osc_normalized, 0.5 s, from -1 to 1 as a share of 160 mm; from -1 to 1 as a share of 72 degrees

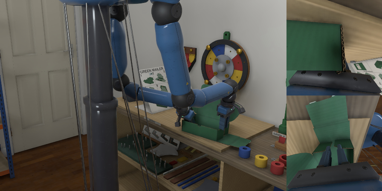R 502 -131 87, 5 16 -99, -95 -29 -10, 22. L 461 81 45, 63 27 -73, -27 96 12, 19. Base. Camera -583 -1170 685, 48 83 -29, 86 -50 0

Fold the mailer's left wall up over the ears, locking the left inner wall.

[-0.002, -0.003, -0.002, 0.000, -0.006, 0.004, 0.59, 0.005, -0.024, 0.037, -0.017, 0.005, 0.002, 0.78, 0.000, 0.000, 0.000]
